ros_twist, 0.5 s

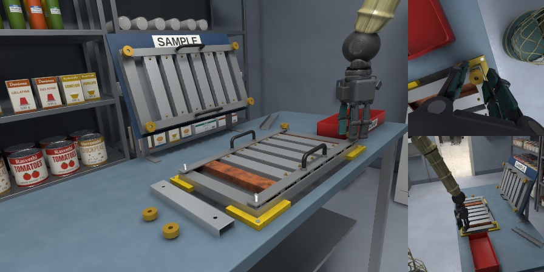R 557 -323 63, 1 0 -100, -53 85 -1, 40. Base. Camera 577 499 295, 48 -83 -29, -87 -48 -8

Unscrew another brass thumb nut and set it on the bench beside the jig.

twist: {linear: {x: 0.000, y: 0.000, z: 0.000}, angular: {x: -0.01, y: 0.00, z: 1.53}}
gripper: {position: 0.021}
cmd_vel: {linear: {x: 0.000, y: 0.000}, angular: {z: 0.000}}
